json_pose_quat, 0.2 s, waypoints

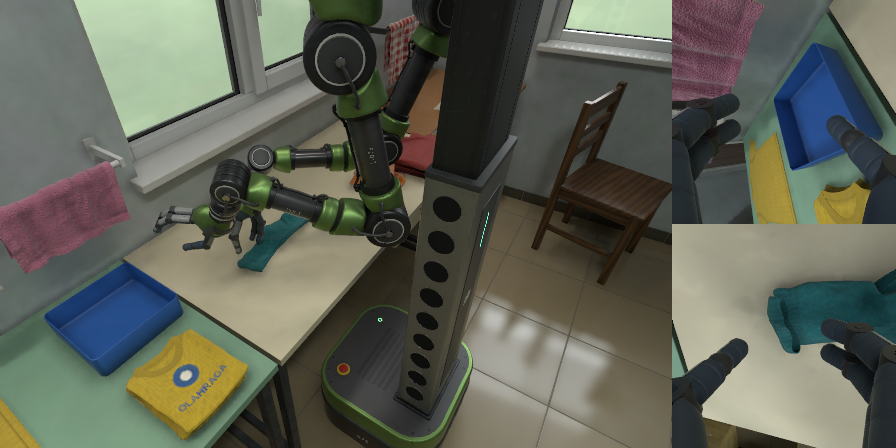R 391 252 233, -3 22 -98, 15 -96 -22, 59, tips 0 -39 146, 12 38 147, -12 38 147. L 415 435 376, 78 45 -44, -29 -37 -88, 70, tips 0 44 146, 12 -44 147, -12 -43 147. Base. Camera -327 809 979, 46 -63 -62, -82 -57 -3
{"right": {"position": [0.391, 0.252, 0.233], "rotation": [0.109, -0.991, -0.076, 0.006], "gripper": 0.059, "thumb": [0.000, -0.039, 0.146], "index": [0.012, 0.038, 0.147], "middle": [-0.012, 0.038, 0.147]}, "left": {"position": [0.415, 0.435, 0.376], "rotation": [0.433, -0.768, 0.360, -0.305], "gripper": 0.070, "thumb": [0.000, 0.044, 0.146], "index": [0.012, -0.044, 0.147], "middle": [-0.012, -0.043, 0.147]}, "base": [0.000, 0.000, 0.000]}

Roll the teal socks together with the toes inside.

{"right": {"position": [0.396, 0.212, 0.246], "rotation": [0.093, -0.993, -0.067, 0.005], "index": [0.012, 0.037, 0.147], "middle": [-0.012, 0.037, 0.147]}, "left": {"position": [0.415, 0.436, 0.376], "thumb": [0.000, 0.044, 0.145], "middle": [-0.012, -0.044, 0.147]}}
